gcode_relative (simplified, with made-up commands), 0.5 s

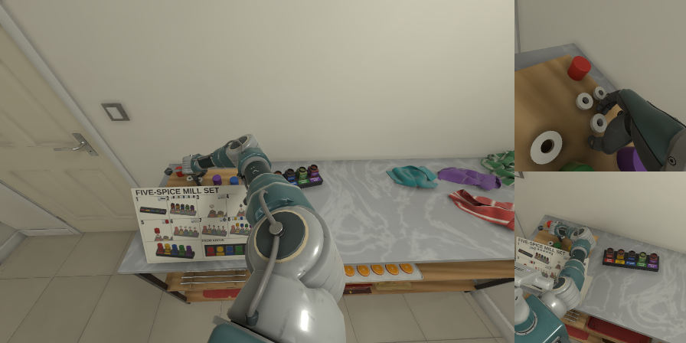R 585 -558 25, -2 -1 -100, 56 -83 0, 50, tips 15 15 124, 24 79 125, 6 80 125, -10 40 66, -22 39 60. Base. Head -70 45. Camera 82 -83 707, 24 -67 -71, -94 -34 0

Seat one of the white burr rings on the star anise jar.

G91 G1 X-1.2 Y-0.5 Z2.1 A0.0 B0.0 C0.0 S40.4
M100 (thumb) -0.2 5.1 0.0
M100 (index) -0.3 -4.9 -0.1
M100 (middle) 0.0 -4.8 -0.2
